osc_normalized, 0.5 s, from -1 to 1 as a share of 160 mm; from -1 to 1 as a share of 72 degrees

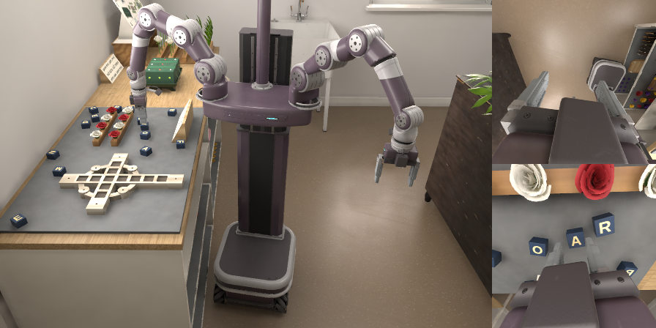R -36 -547 68, 0 1 -100, -94 -33 -1, 44. L 397 503 161, 0 0 -100, 0 -100 0, 94. Base. Camera 1552 224 932, -82 -15 -55, -18 98 0

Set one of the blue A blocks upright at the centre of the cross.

[-0.016, -0.008, -0.169, 0.000, 0.000, 0.000, 0.05, 0.000, 0.000, 0.000, 0.000, 0.000, 0.000, -1.00, 0.000, 0.000, 0.000]
